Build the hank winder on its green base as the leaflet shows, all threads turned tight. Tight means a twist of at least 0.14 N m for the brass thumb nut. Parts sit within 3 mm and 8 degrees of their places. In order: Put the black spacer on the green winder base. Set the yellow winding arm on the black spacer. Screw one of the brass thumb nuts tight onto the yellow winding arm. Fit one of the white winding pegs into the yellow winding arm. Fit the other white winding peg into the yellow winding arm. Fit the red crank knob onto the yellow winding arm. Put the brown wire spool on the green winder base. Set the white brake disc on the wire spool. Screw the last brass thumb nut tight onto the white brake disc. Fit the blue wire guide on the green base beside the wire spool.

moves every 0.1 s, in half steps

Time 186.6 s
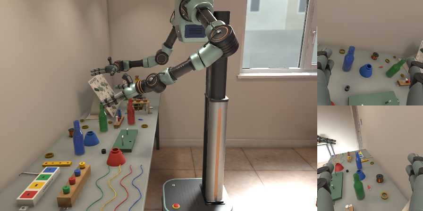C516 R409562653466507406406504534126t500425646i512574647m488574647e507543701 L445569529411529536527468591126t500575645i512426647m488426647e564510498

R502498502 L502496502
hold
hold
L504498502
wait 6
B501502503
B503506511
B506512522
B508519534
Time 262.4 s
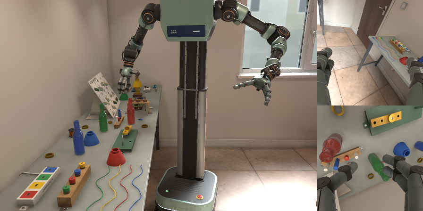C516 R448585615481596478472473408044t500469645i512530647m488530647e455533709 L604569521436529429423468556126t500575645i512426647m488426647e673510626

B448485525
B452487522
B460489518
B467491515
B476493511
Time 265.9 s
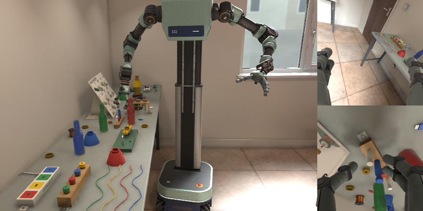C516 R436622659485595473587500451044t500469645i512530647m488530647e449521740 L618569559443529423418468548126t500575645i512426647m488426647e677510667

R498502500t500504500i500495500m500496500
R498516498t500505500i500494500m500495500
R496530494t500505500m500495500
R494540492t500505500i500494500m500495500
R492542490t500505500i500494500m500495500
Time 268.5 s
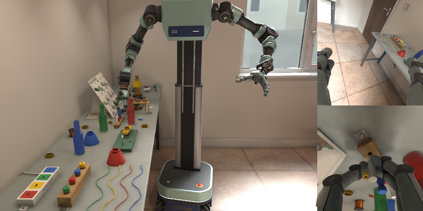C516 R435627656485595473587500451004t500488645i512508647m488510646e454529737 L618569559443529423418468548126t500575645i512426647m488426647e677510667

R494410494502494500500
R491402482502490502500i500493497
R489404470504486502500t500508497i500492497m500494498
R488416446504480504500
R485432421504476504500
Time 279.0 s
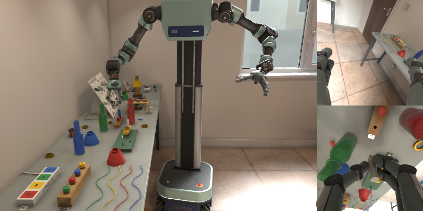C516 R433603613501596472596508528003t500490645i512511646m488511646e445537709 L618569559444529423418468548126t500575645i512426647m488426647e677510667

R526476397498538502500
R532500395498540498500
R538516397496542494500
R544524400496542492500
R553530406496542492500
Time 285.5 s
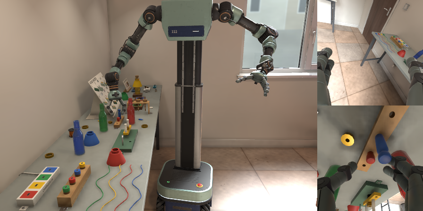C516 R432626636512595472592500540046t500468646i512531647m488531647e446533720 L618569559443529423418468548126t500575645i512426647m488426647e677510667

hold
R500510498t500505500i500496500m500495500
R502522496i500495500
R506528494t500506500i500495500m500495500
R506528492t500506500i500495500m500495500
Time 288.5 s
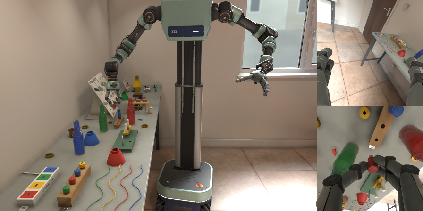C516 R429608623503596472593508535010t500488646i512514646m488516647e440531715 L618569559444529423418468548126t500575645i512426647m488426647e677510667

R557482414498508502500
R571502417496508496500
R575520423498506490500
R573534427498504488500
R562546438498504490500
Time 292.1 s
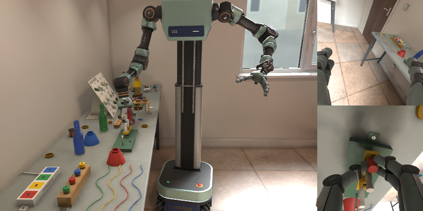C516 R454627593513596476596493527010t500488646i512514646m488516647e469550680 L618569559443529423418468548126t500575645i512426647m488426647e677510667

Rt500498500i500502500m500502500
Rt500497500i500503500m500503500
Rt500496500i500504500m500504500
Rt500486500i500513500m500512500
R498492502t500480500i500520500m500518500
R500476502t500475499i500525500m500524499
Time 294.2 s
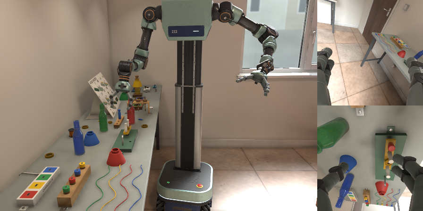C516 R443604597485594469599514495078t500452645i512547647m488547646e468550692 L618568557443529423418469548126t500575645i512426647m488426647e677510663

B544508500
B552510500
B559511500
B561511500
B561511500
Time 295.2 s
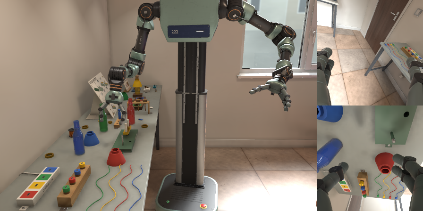C516 R440605539485594470599514495078t500452645i512547647m488547646e465550636 L615570499443530423418468548126t500575645i512426647m488426647e674510608

B509501500
hold
hold
hold
hold
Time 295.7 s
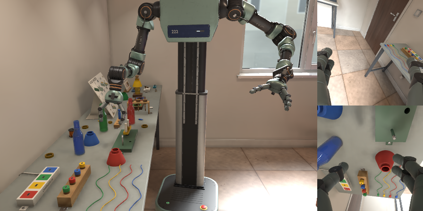C516 R440604539485594470599514495078t500452645i512547647m488547646e465550634 L615569499443529423418468548126t500575645i512426647m488426647e674510606

hold
hold
hold
hold
hold
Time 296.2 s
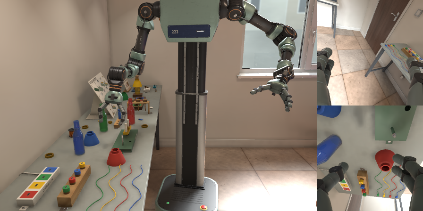C516 R440604538485594470599514495078t500452645i512547647m488547646e465550634 L615569497443529423418468548126t500575645i512426647m488426647e674510605

R483502515500506500500
R463506527500512498500
R440510546498522496500
R418514563498534496500
R407518570498542494500
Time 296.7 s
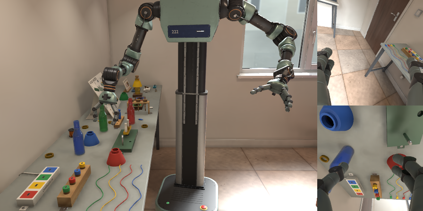C516 R431606545483594471598513482078t500452645i512547647m488547646e454545641 L615569498443529423418468548126t500575645i512426647m488426647e674510605

R399520570496546494500
R396520566496550496500
R400522564496550496500
R400526566494552496500
R400528566494550496500
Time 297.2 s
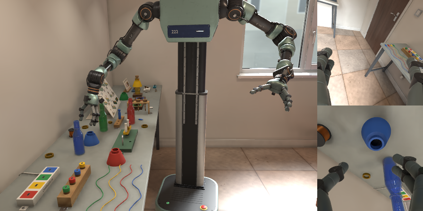C516 R401613565475594478577506437078t500452645i512547647m488547646e437533650 L615569498443529423418468548126t500575645i512426647m488426647e674510605

R405532574494546496500
R413536579492542498500
R429544583494532498500
R447546582496520500500
R470540561498510500500
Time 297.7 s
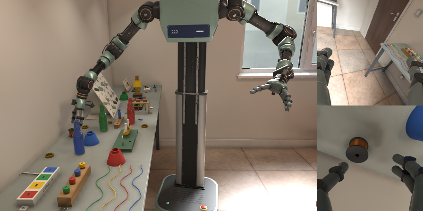C516 R379624585471594482552500415078t500452645i512547647m488547646e432527653 L615569498443529423418468548126t500575645i512426647m488426647e674510605

R484532541
R495516518
hold
hold
hold
hold
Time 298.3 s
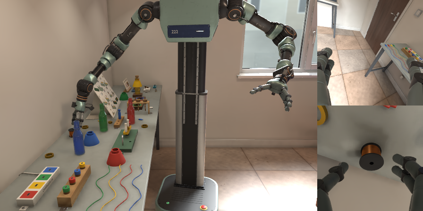C516 R377628591471594482551500414078t500452645i512547647m488547646e433528654 L615569498444529423418468548126t500575645i512426647m488426647e674510605

hold
hold
R502498500
hold
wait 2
R496512498t500506500i500495500m500494500
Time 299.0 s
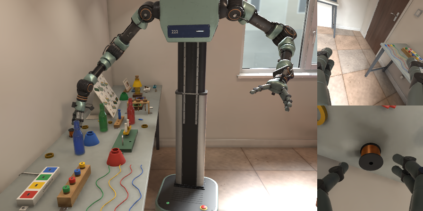C516 R377628591471594482551500414078t500452645i512547647m488547646e433528654 L615569498444529423418468548126t500575645i512426647m488426647e674510605

R492526494
R490534492i500495500
R490534494t500504500i500495500m500495500
R492528496t500504500i500495500m500495500
R494516498t500504500i500495500m500495500
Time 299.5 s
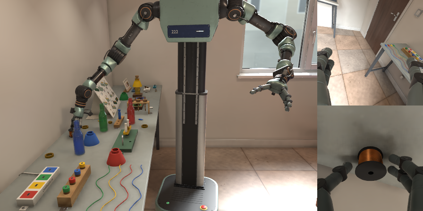C516 R375637589471594482551500414062t500460646i512540647m488539646e436534645 L615569498444529423418468548126t500575645i512426647m488426647e674510605

R498506500t500505500i500495500m500495500
Rt500505500i500495500m500495500
Rt500505500i500495500m500495500
Rt500505500i500495500m500495500
Rt500505500i500495500m500495500
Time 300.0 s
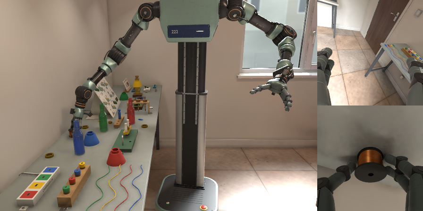C516 R374637589471594482551500414048t500467646i512533647m488532646e437534643 L615569498444529423418468548126t500575645i512426647m488426647e674510605

Rt500505500i500495500m500495500
Rt500505500i500495500m500495500
Rt500505500i500495500m500495500
Rt500502500i500494500m500495500
Rt500500499i500498500m500501500
Rt500507498i500496499m500496499
Rt500514496i500492497m500492498
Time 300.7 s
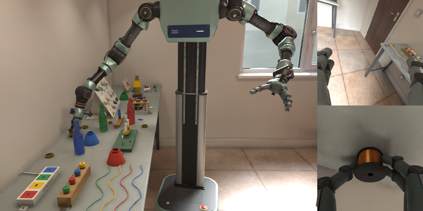C516 R374637589471594482551500414038t500472645i512527647m488527646e437534643 L615569498444529423418468548126t500575645i512426647m488426647e674510605

Rt500519494i500488496m500487496
Rt500517495
Ri500487497m500487497
hold
R502496500
R502478498500498500500
R506458492500496500500
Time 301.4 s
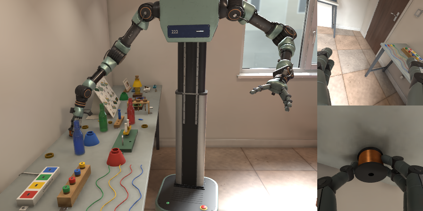C516 R374635588471594482552500415036t500473645i512527647m488527646e436534645 L615569498444529423418468548126t500575645i512426647m488426647e674510605

R523438471500492500500
R546426450502488500500
R565426432502484500500
R577434425502480500500
R587446425500478500500
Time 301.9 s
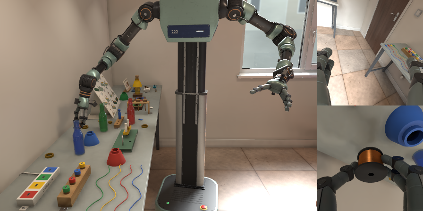C516 R390617572473594480563502423036t500473645i512527647m488527646e434529651 L615569498444529423418468548126t500575645i512426647m488426647e674510605

R596456432500478500500
R606464438500476500500
R610472446500476498500
R614482454498476498500
R618492456498476498500
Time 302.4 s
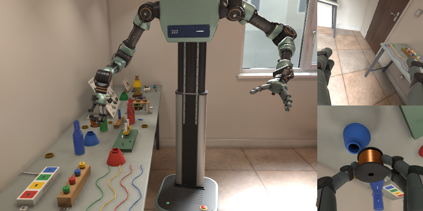C516 R419610556479594474579501438036t500473645i512527647m488527646e445539648 L615569498444529423418468548126t500575645i512426647m488426647e674510605

R618502456498478498500
R614508454498482500500
R610516454498484500500
R597516458498486500500
R573514469
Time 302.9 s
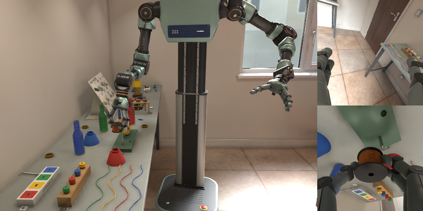C516 R448614544483594470587500451036t500473645i512527647m488527646e473551640 L615569498444529423418468548126t500575645i512426647m488426647e674510605

R547510482
R522504493
hold
R498498502
hold
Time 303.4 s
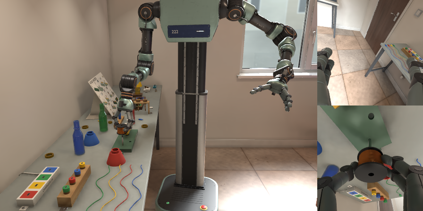C516 R452615542483594470587500451036t500473645i512527647m488527646e480553637 L615569498443529423418468548126t500575645i512426647m488426647e674510605

hold
hold
R498498504
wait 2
R498498504
hold
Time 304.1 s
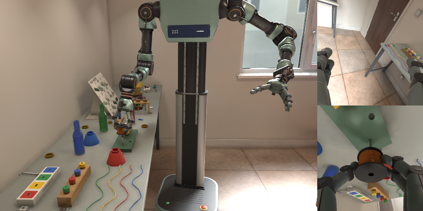C516 R452615542483594470587500451036t500473645i512527647m488527646e480553637 L615569498443529423418468548126t500575645i512426647m488426647e674510605

hold
R500500502
R500504504502500498500
R500508504
R498508504502500498500
R500508502
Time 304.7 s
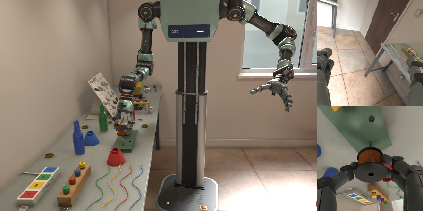C516 R452617543484594471587500451036t500473645i512527647m488527646e479553636 L615569498443529423418468548126t500575645i512426647m488426647e674510605

R498504502
R500504502
R500504504
R500504502
R498506502
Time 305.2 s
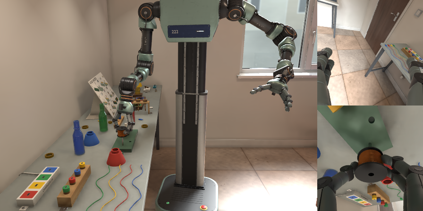C516 R452619543484595472587500451036t500473645i512527647m488527646e479553636 L615569498443529423418468548126t500575645i512426647m488426647e674510605

R498508502
R498508502
R500510502
R500510502
R500510504
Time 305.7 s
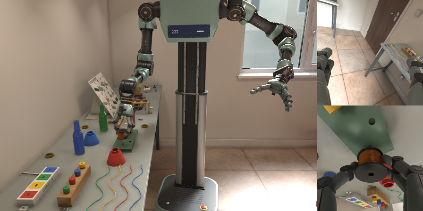C516 R452622542484595472587500451036t500473645i512527647m488527646e480553635 L615569498443529423418468548126t500575645i512426647m488426647e674510605

R500508502
R500508502
R498508502
R498508502
R500510504
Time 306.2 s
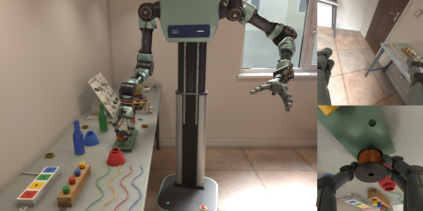C516 R452625542484595472587500451036t500473645i512527647m488527646e480553635 L615569498443529423418468548126t500575645i512426647m488426647e674510605

R500510504
R500508502
R500508502
R500508502
R498508502
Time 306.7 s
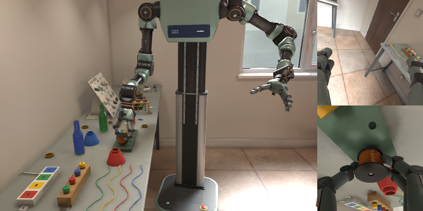C516 R452628542484595471587500451036t500473645i512527647m488527646e480553634 L615569498443529423418468548126t500575645i512426647m488426647e674510605

R498510502
R500510504
R500508504
R500508502
R498508502
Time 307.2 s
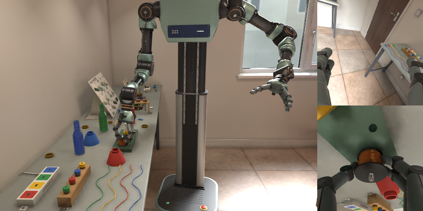C516 R452631542484595471587500451036t500473645i512527647m488527646e480553633 L615569498443529423418468548126t500575645i512426647m488426647e674510605

R500506502
R498504502
R500502502
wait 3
R498500502t500512498i500490498m500490498
Rt500500502i500503502m500503502
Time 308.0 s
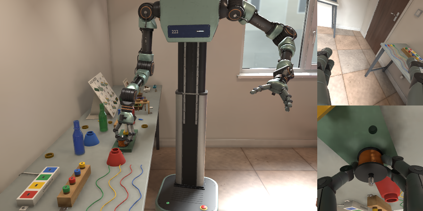C516 R452632542484595471587500451036t500473645i512527647m488527646e480553633 L615569498443529423418468548126t500575645i512426647m488426647e674510605

Rt500476505i500523504m500522504
Rt500460502i500536503m500536503
Rt500458498i500541498m500541498
Rt500472496i500528496m500529496
Ri500515496
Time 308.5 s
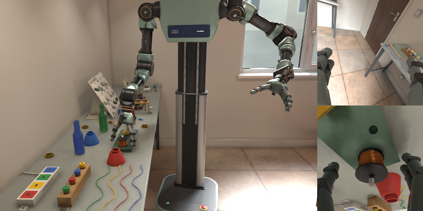C516 R452633542484595471587500451114t500434648i512564650m488564649e480553633 L615569498443529423418468548126t500575645i512426647m488426647e674510605

Rt500495498
Rt500498499
R500490502t500507499i500493499m500492499
R500474502t500512500i500489500m500488500
R498452506i500489499
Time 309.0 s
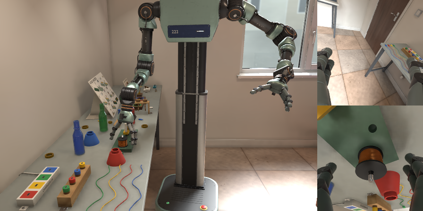C516 R452631542484595471587500451122t500429646i512569647m488569647e480553633 L615569498443529423418468548126t500575645i512426647m488426647e674510605

R496428512t500509499i500489499m500490499
R495408518t500507500i500489500m500490500
R493396524502502498500t500506500i500488500m500489500
R491398536t500506500i500487500m500488500
R490406550502502498500t500507500i500488497m500489498
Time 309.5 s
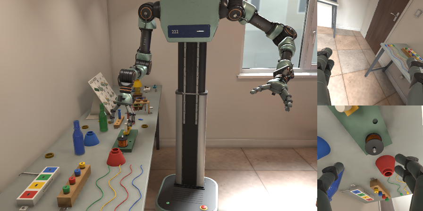C516 R451606548485595472587499450089t500444646i512549647m488550647e475551642 L615569498443529423418468548126t500575645i512426647m488426647e674510605

R488416558t500507499i500488491m500489493
R486428563t500508500i500487485m500488487
R488446550t500508497i500490487m500488486
R491458534t500509494i500497493m500496493
R497474518502502498500t500509490i500498497m500496495
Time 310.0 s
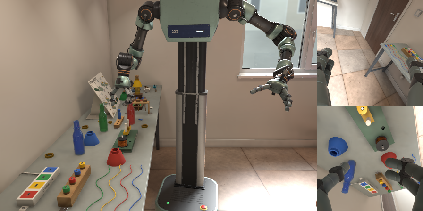C516 R449589561485595473587499450059t500456643i512531631m488532633e459544656 L615569498443529423418468548126t500575645i512426647m488426647e674510605

R498488506t500511487i500499499
R498498500500500500500t500509495m500499499
Rt500504502i500495499m500496499
R500500504t500498501i500499500m500500499
Rt500501495m500500499
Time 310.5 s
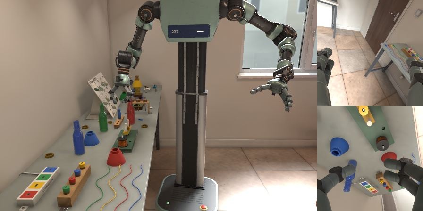C516 R449588562485595473586499449045t500467636i512529630m488529631e457543656 L615569498443529423418468548126t500575645i512426647m488426647e674510605

Rt500501496i500501500m500500499 B499500497
Rt500504498i500497499m500497499 B496501489
Rt500500499i500501500m500500501 B491503476
Rt500501498m500501501 B487505464
Rm500502501 B483506453
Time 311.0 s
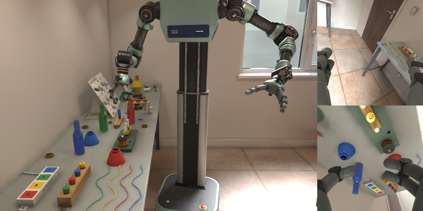C516 R446588571484595474583499444044t500468631i512529630m488529630e460543665 L608570496439529427421468553126t500575645i512426647m488426647e674510600

Rt500500499 B479508444
B476509436
R500498502 B475510430
B473510423
B473511421
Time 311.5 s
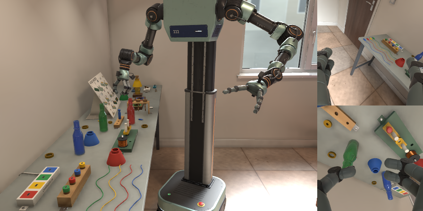C516 R442588605479595478569499427044t500468630i512530630m488530630e479543697 L584569497424529442435468569126t500575645i512426647m488426647e670510581

B473511424
B473511424
B475509430
B478508437
B480507444
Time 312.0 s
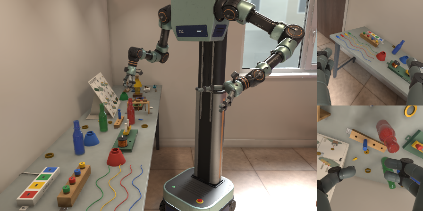C516 R449587650473595485544499410044t500468630i512530630m488530630e508542725 L553569505410529467458468585126t500575645i512426647m488426647e661510562

B484506454
B488505467
B492503478
hold
hold
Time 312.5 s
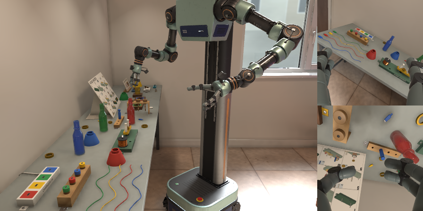C516 R455587667471595489534499406044t500468630i512530630m488530630e522542734 L542569511407529477468468589126t500575645i512426647m488426647e655510555

hold
hold
hold
hold
R511502518500500498500
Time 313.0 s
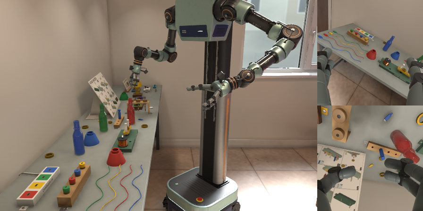C516 R454588666472595489534499406044t500468630i512530630m488530630e521543734 L541569511407529477468468589126t500575645i512426647m488426647e655510555

R517510535
R526520559504502496500
R537528577506504494500
R547536590508504498500
R552540594510504502500
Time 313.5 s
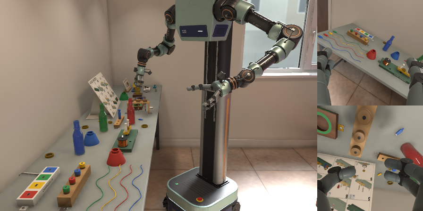C516 R463594682474596493532502405044t500468630i512530630m488530630e519527753 L541569511407529477468468589126t500575645i512426647m488426647e656510555

R556548594512506506500
R553552588514506505500
R551562584512506496500
R545570578507504486500
R539580571501504474500
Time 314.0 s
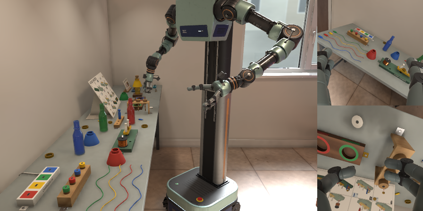C516 R477610706476597504527511404044t500468630i512530630m488530630e527515763 L542569511407529477468468589126t500575645i512426647m488426647e656510555

R532588561497504468500
R524590549495502470500
R519584535493500476500
R513564520493500486500
R506542508498500494500
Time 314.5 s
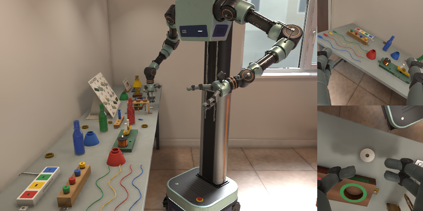C516 R484632718499600500527500404044t500468630i512530630m488530630e529522758 L541569511407529477468468589126t500575645i512426647m488426647e655510555

R504520504
R502506502
hold
hold
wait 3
R498498500
